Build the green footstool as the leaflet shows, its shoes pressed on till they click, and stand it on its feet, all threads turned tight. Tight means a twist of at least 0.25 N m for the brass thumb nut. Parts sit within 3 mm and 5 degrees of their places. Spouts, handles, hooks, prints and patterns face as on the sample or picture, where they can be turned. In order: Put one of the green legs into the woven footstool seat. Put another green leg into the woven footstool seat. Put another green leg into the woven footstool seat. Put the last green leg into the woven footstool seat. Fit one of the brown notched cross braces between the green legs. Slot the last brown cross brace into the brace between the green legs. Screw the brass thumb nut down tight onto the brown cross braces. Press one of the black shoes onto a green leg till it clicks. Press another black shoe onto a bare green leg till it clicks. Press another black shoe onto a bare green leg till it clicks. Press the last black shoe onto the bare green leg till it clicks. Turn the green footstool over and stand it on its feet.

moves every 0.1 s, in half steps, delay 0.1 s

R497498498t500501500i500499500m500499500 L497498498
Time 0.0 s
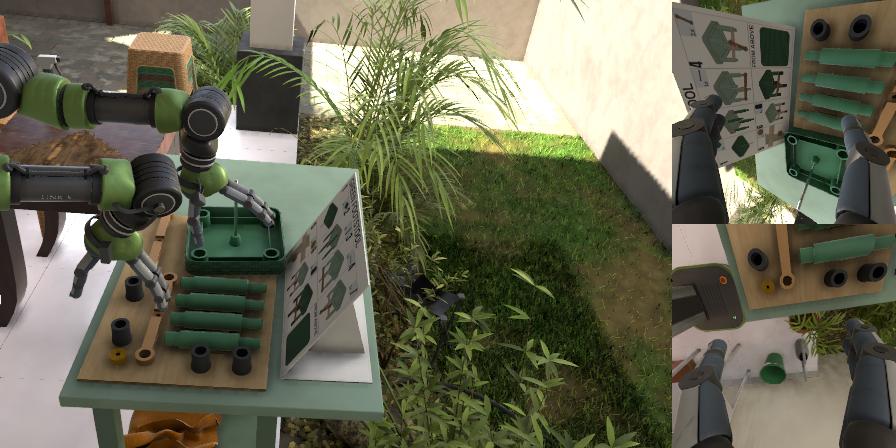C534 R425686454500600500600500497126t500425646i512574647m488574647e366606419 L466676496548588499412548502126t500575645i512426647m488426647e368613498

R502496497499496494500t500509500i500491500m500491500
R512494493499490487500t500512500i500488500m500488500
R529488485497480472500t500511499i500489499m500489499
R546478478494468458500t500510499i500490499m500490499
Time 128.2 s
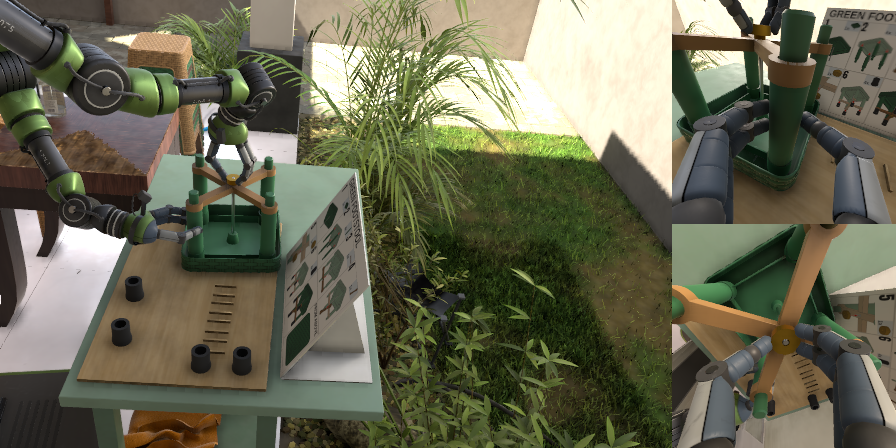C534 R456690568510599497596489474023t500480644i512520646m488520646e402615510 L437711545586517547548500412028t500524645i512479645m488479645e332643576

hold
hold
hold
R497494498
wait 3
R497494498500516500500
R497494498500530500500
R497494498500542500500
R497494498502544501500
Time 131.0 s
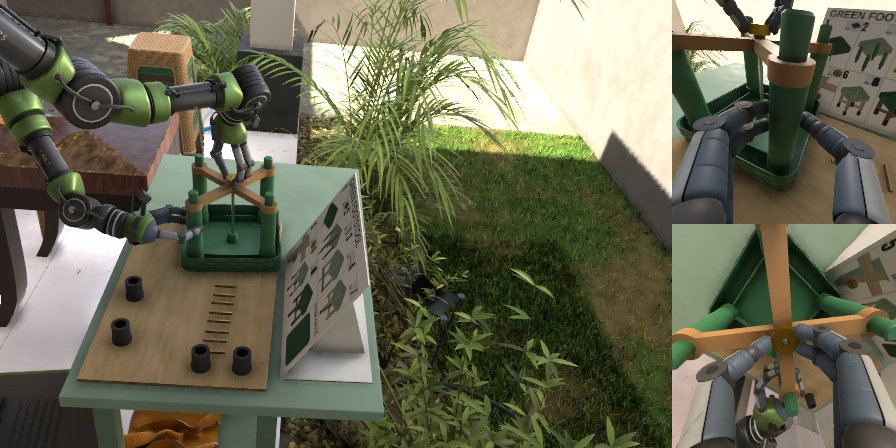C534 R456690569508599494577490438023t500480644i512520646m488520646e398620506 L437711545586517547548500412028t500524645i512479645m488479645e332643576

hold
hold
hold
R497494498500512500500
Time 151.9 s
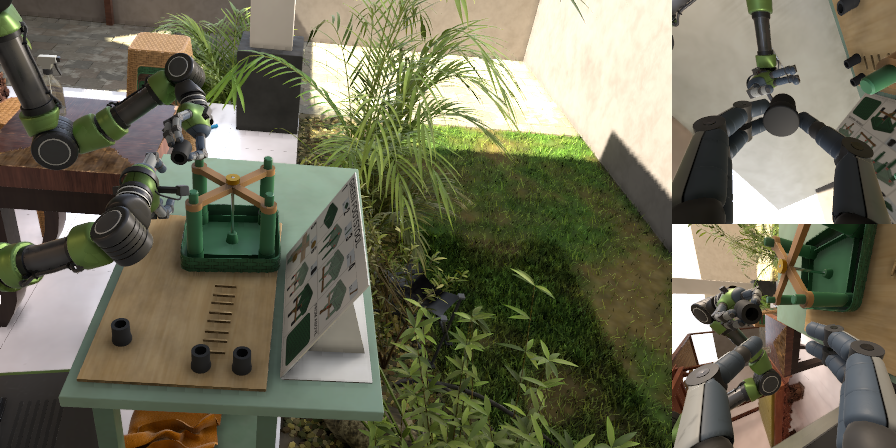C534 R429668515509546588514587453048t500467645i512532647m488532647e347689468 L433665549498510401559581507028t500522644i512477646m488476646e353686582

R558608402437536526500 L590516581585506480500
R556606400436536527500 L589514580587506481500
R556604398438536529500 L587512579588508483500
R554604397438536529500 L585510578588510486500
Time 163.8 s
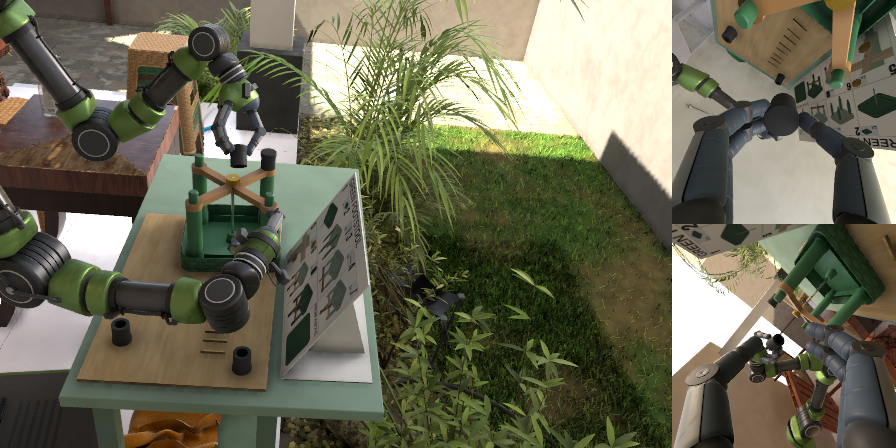C534 R478681502493529595434570474048t500467645i512532646m488532647e385682461 L460665556510574434586527543029t500522644i512477646m488476647e377677580

R495594413407506492500 L400536611582506506500
R495592413406504493500 L401534610580506510500
R495590413407504496500 L405534605576506512500
R493590412407504496500 L416532591566504512500i500525490
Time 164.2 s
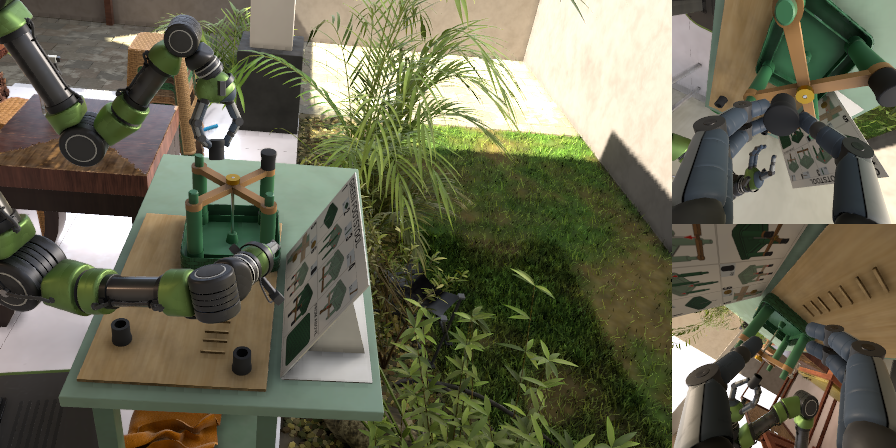C534 R477695490498566575435556448048t500467645i512532646m488532647e384682459 L447670572507594465587511548029t500522644i512477646m488476647e370680578

R492588414407504499500 L431532572554504512500
R492586418410504498500 L455528547537502510500
R491578422415504499500 L473522526523502505500
R492564435429502499500 L488514511
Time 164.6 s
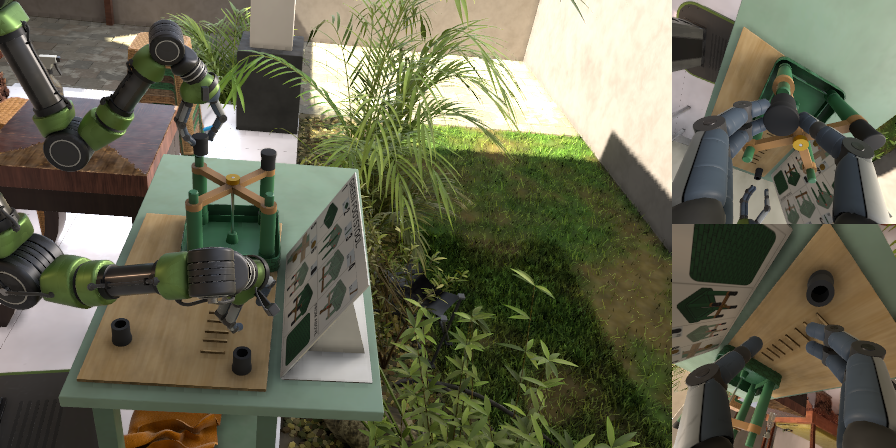C534 R476711475500596530434522428048t500467645i512532646m488532647e382683461 L435676586500600497588501548029t500522644i512477646m488476647e362684577

R493548450445502500500
R495528468
hold
hold
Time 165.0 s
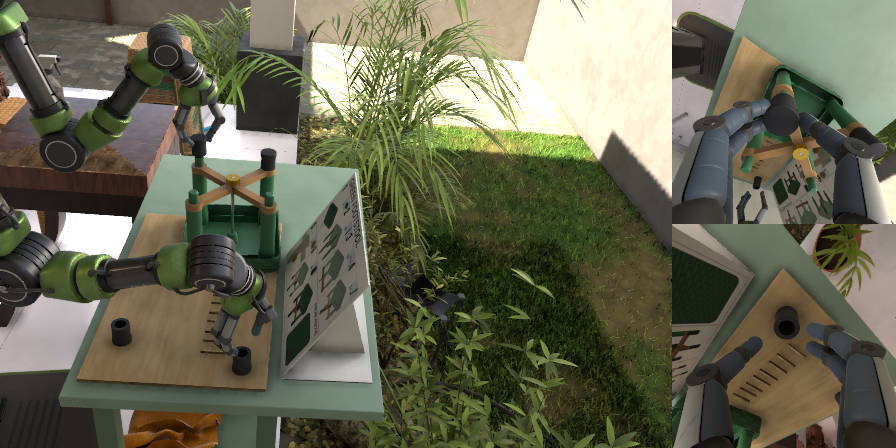C534 R475719467500600503434502425048t500467645i512532646m488532647e380684463 L434677587500600500588500547029t500522644i512477646m488476647e360684577

R498502496497500501500
hold
hold
hold
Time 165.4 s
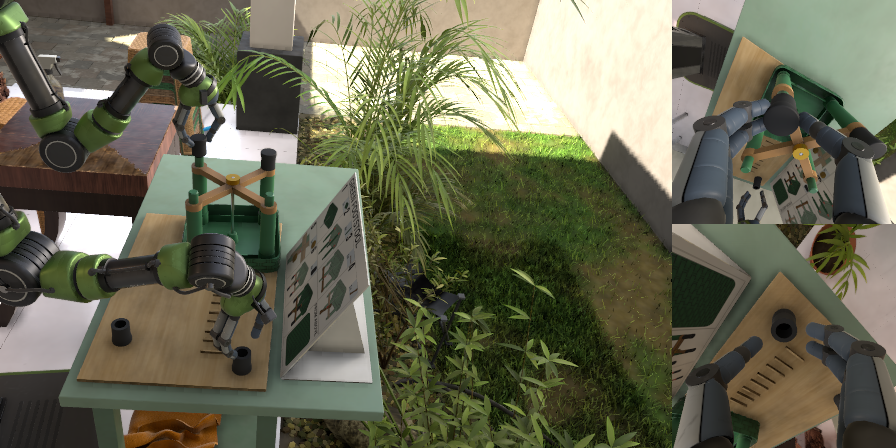C534 R475719466500600500434500425048t500467645i512532646m488532647e380684463 L434677587500600500588500547029t500522644i512477646m488476647e359684577

hold
hold
R498500499
hold
Lt500473488i500526489
R498500499
hold
R498500499
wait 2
R498508499 L498500496497500501500
R498516499 L497500498
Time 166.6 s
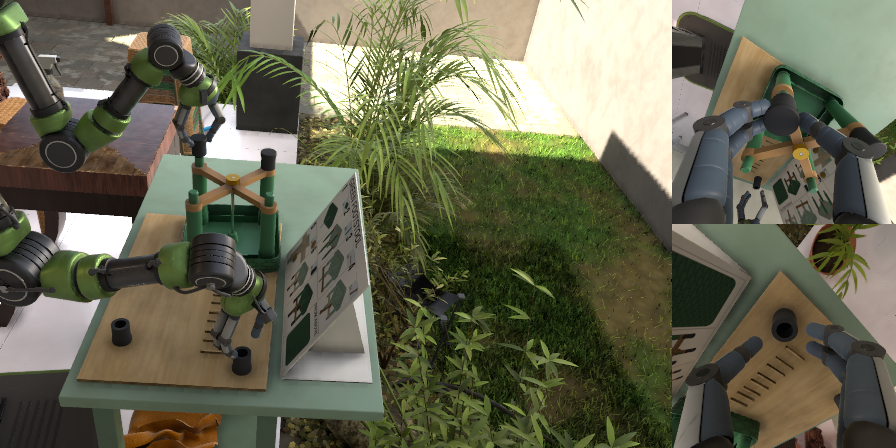C534 R475719466500600500434500425048t500467645i512532646m488532647e380684463 L434677587500600500588500547029t500522644i512477646m488476646e359684577

R498530499501500498500 L498502499494500501500
R498540499 L498506499493500503500
R498542499 L498514499
R499538497t500504500i500496500m500496500 L498522499496500502500
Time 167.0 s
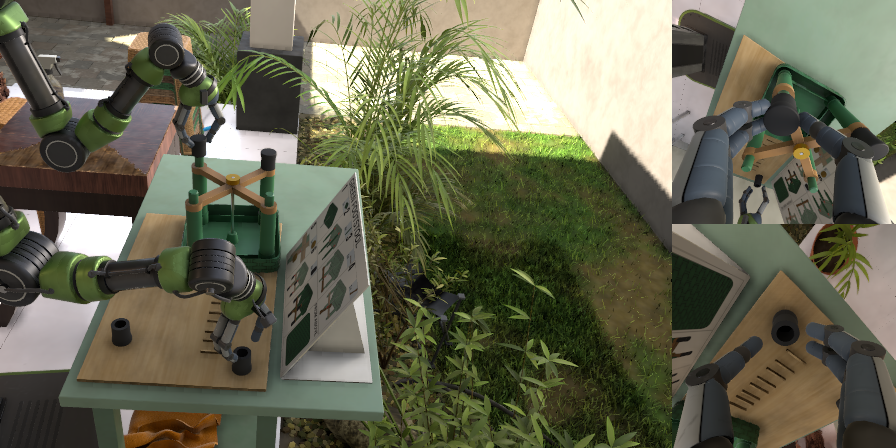C534 R475722467500600500433500425048t500467645i512532646m488532647e379684464 L434678587499600498588502547029t500522644i512477646m488476646e360684577

R499528497t500505500m500495500 L498530499
R499518497t500505500i500496500m500495500 L497534498
Rt500505500i500496500m500495500 L497536498
Rt500505500i500496500m500495500 L497534498
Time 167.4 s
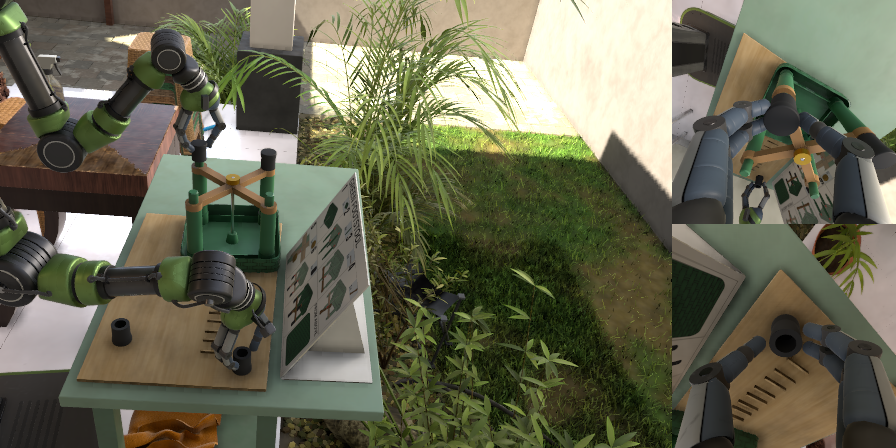C534 R476728467500600500434500425040t500472645i512528646m488528647e378684464 L434682587498600496588504547029t500523644i512477646m488476646e357685577

Rt500505500i500496500m500495500 L497532498
Rt500505500i500496500m500495500 L498528496
Rt500505500i500496500m500495500 L498526496
Rt500500499i500496500m500499500 L497526498t500471487i500523492m500525491
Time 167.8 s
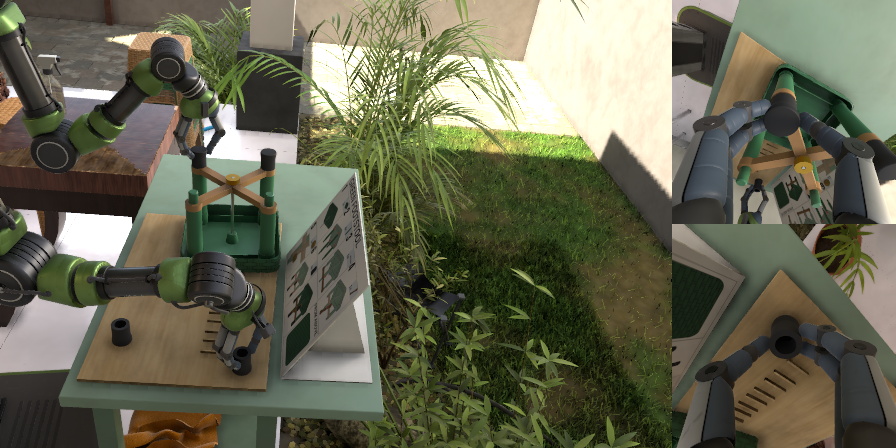C534 R475728467500600500434500425029t500477646i512524646m488523647e378684464 L434686587499600496588503547028t500523644i512478646m488477646e354686577

Rt500507498i500496499m500495498 L498526499
Rt500519493i500487496m500486495
Rt500529486i500479492m500478491
Rt500530485i500477491m500476490
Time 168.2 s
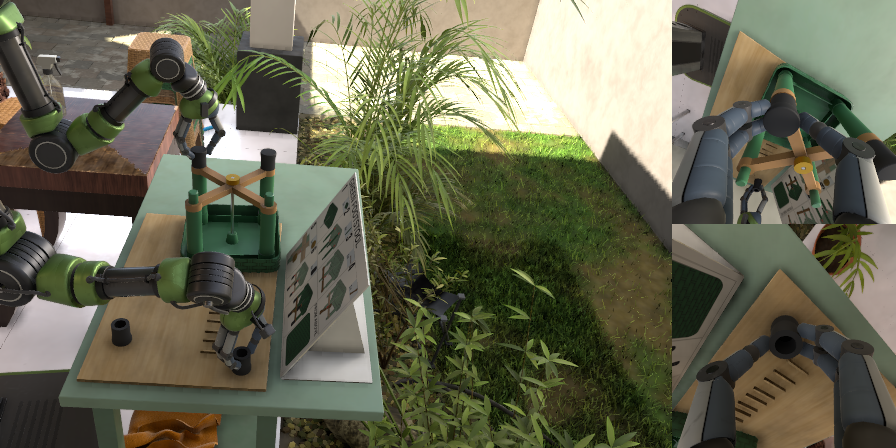C534 R475728466500600500434500425026t500479645i512522646m488521646e378684464 L434686587499600496588503547028t500522644i512477645m488477646e354686577

Ri500476490m500474489
Ri500475490
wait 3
R502500501
hold
hold
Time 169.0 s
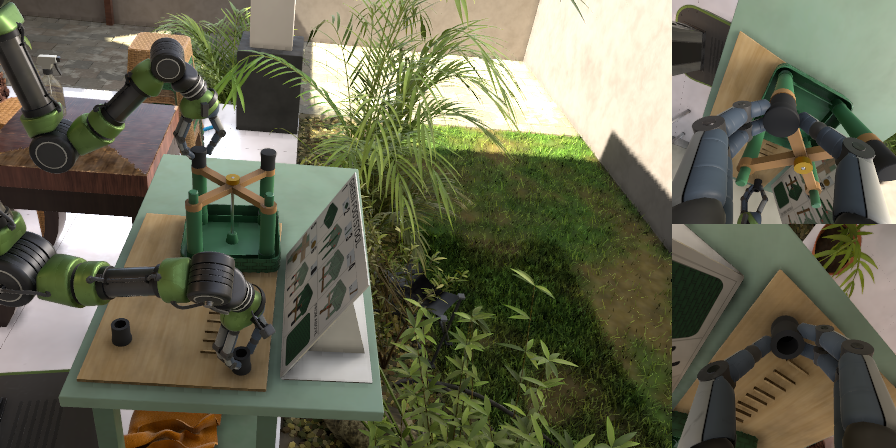C534 R475728466500600500434501425024t500481644i512522646m488521646e378684464 L434686587499600496588503547028t500522643i512477645m488476646e354686577

hold
R501492498 L497520498
R500478500503500499500 L497516498t500478492i500518495m500520494
R501456510512500500500 L497508498t500492498i500506499m500507499
R502438523526500500500 L497502498t500501500i500499500m500499500
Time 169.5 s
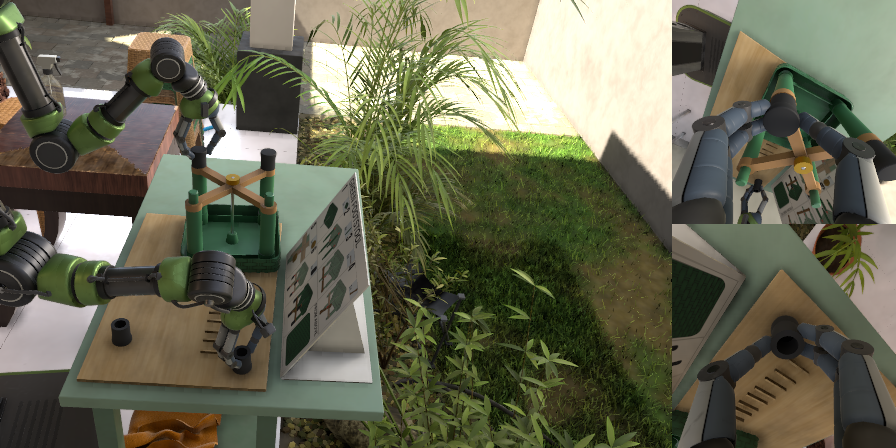C534 R476728467500600500434501425024t500481644i512522646m488521646e379684464 L434686587499600496588503547028t500522643i512477645m488476646e354686577

R504422541545498501500 L497498498t500502500i500499500m500499500
R506414557564498501500 L497492498t500503500i500498500m500498500
R504408570578496501500 L498478496500500500500t500503500i500497500m500497500
R505404575588496501500 L502464494497500498500t500509501i500492500m500492500
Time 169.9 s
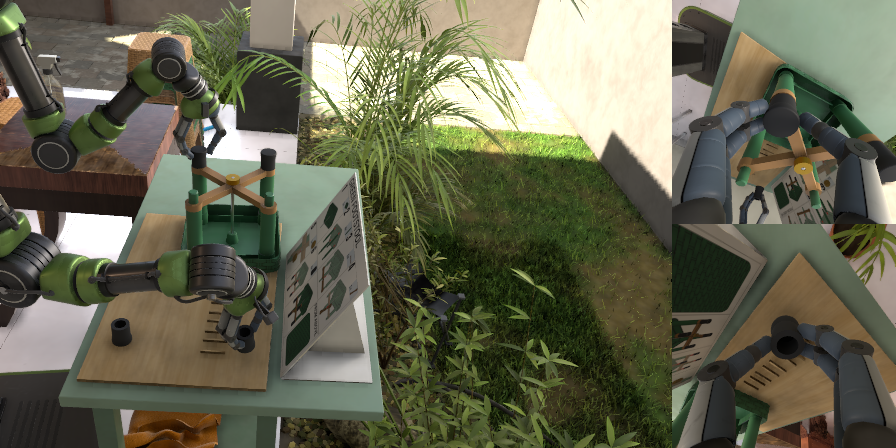C534 R476717473500598519434514426024t500481644i512522646m488521646e381684462 L434686587498600496588504547034t500525644i512475646m488474646e355686577

R503404579592496503500 L518446483484502495500i500493501m500492500
R502404580593496504500 L537436469471504490500t500506501m500495500
R502402580593496504500 L564430446451506484500m500499500
R501402582592496506500t500527487 L583432428434506480500i500499500
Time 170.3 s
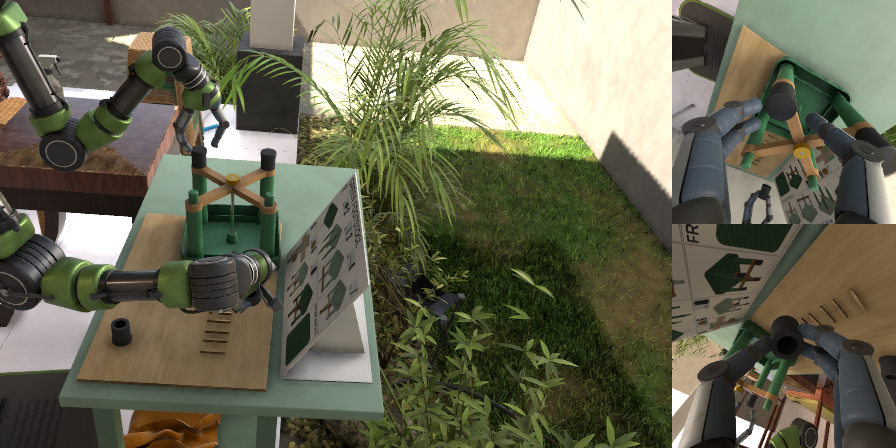C534 R477702486498579561435545439024t500481644i512522646m488521646e383682460 L436679585500599490588505546049t500533645i512468646m488466646e360684578

R501400582594494507500 L597432415421508479500
R500400584593494508500 L601432409413508479500
R499398581592494510500 L602430407408508480500
R498398583590494512500 L599430407407506482500
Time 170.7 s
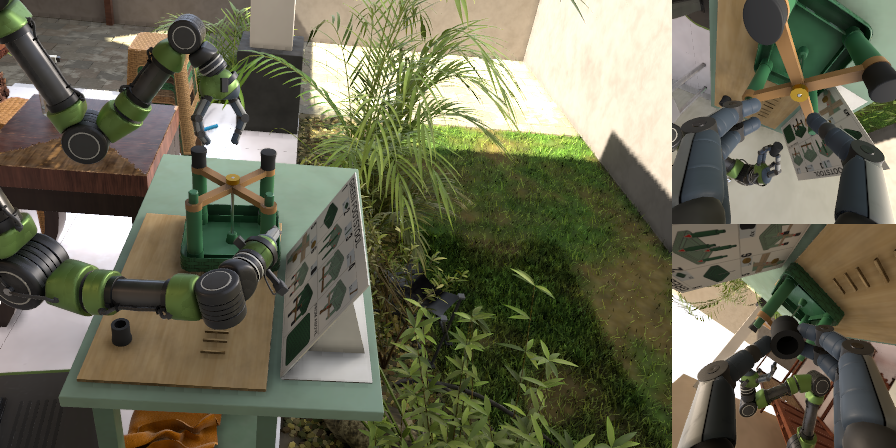C534 R478686500494541591434567465024t500481644i512522646m488521646e384682460 L451669573508589454591512540050t500534645i512467646m488466646e371680582

R498400583589492513500 L597430408406506486500
R497402584587492514500 L588434410410506488500
R497414582573494512500 L577446412423504490500
R494428575557496511500 L561464418438502493500
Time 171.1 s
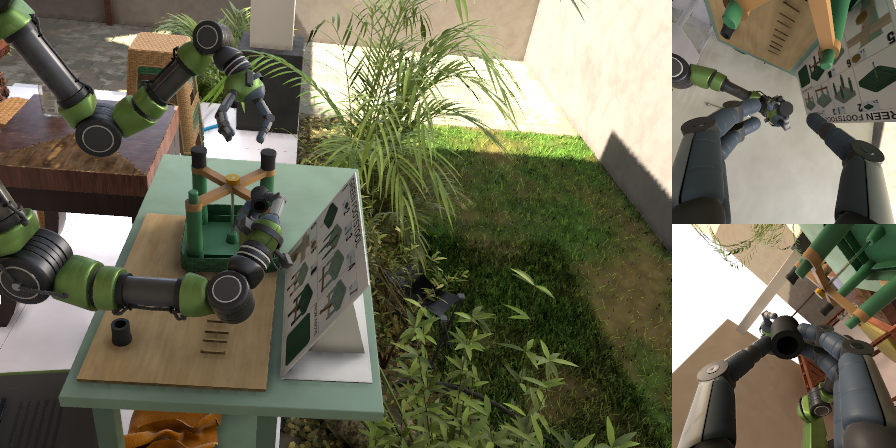C534 R478669514489495599431572496024t500481644i512522646m488521646e385682464 L466657558511557418594521528050t500534645i512467646m488466646e377676585

R494450560536496507500 L541482431460500495500
R492466545521498504500 L522494445478500497500
R494482527 L509502465
L502502479
